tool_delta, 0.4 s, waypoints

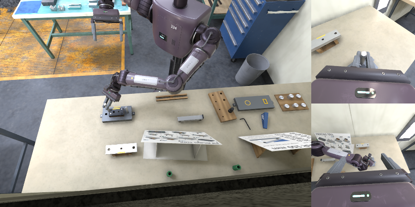R -215 508 622, 1 65 -76, -100 -6 -7, 110. L -307 906 461, -47 64 -61, -79 1 62, 15. Base. Camera 1922, 1 88 48, 100 -2 0

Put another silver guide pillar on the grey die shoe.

R500500500500500500500 L482533538499501500485 B500500500
